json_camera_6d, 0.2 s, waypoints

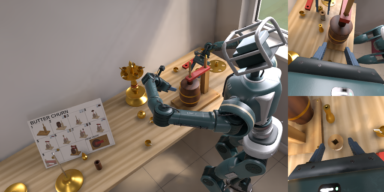R 359 -157 1976, -46 86 22, -63 -49 60, 75. L 158 -55 1650, 64 16 75, 60 51 -62, 58. Base. Camera 2141, -11 -71 -70
{"right": {"position": [0.359, -0.157, 1.976], "rotation": [-0.623, -0.138, -0.770, -0.634, -0.488, 0.601], "gripper": 0.075}, "left": {"position": [0.158, -0.055, 1.650], "rotation": [0.479, -0.845, -0.235, 0.598, 0.511, -0.617], "gripper": 0.058}, "base": [0.000, 0.000, 0.000]}

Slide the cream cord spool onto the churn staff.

{"right": {"position": [0.353, -0.140, 1.983], "rotation": [-0.621, -0.146, -0.771, -0.633, -0.486, 0.602], "gripper": 0.075}, "left": {"position": [0.158, -0.055, 1.650], "rotation": [0.478, -0.846, -0.235, 0.598, 0.510, -0.618], "gripper": 0.058}, "base": [0.000, 0.000, 0.000]}
